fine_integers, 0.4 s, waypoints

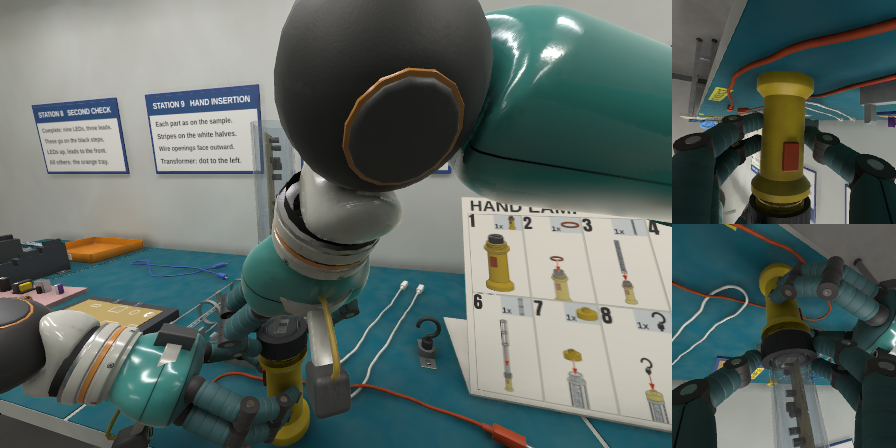R 424 46 127, 54 27 -80, -34 94 8, 46, tips 0 -29 146, 12 34 146, -12 33 147. L 430 61 52, 29 -85 -44, 95 32 0, 32, tips 0 24 145, 12 -25 146, -12 -25 146. Base. Camera 201 -1 284, 98 -1 -20, -1 -100 0
42416,4643,12667,-4025,24774,2476,4554,0,-2889,14581,1152,3400,14648,-1151,3348,14684,42984,6109,5206,12332,17249,-7712,3163,0,2416,14484,1152,-2454,14630,-1152,-2459,14632,0,0,0

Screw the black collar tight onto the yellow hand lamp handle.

42521,4524,12681,-5855,24425,3028,5511,0,-3497,14581,1151,3912,14646,-1151,3808,14664,42952,6133,5221,12325,17240,-7703,1671,0,-848,12908,1152,202,13652,-1152,196,13647,8,11,-1
